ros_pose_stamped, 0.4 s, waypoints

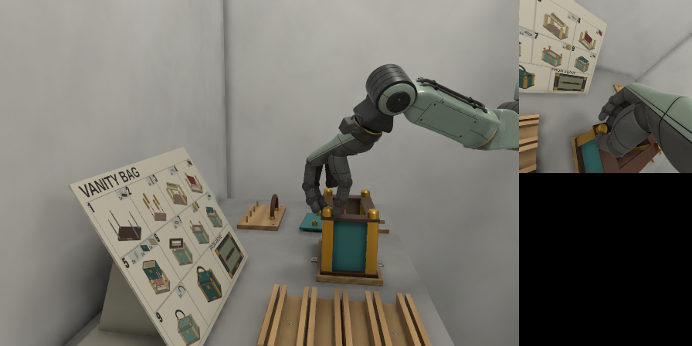R 626 199 157, 0 0 -100, 74 -67 0, 28, tips 19 32 148, 31 78 150, 7 79 150, -13 50 73. Base. Camera 615 1001 373, 18 -97 -18, -98 -19 -1
pose: {position: {x: 0.6260, y: 0.1989, z: 0.1567}, orientation: {x: -0.914, y: -0.405, z: 0.002, w: 0.001}}
gripper: {position: 0.0277}
thumb: {thumb_x: 0.0188, thumb_y: 0.0316, thumb_z: 0.1481}
index: {index_x: 0.0311, index_y: 0.0782, index_z: 0.1499}
middle: {middle_x: 0.0075, middle_y: 0.0787, middle_z: 0.1496}
ring: {ring_x: -0.0133, ring_y: 0.0503, ring_z: 0.0728}
base: {forward: 0.0000, left: 0.0000, turn_left: 0.000}

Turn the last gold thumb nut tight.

pose: {position: {x: 0.6265, y: 0.1994, z: 0.1552}, orientation: {x: -0.751, y: -0.660, z: -0.001, w: -0.001}}
gripper: {position: 0.0270}
thumb: {thumb_x: 0.0191, thumb_y: 0.0334, thumb_z: 0.1490}
index: {index_x: 0.0311, index_y: 0.0789, index_z: 0.1499}
middle: {middle_x: 0.0085, middle_y: 0.0794, middle_z: 0.1495}
ring: {ring_x: -0.0133, ring_y: 0.0484, ring_z: 0.0794}
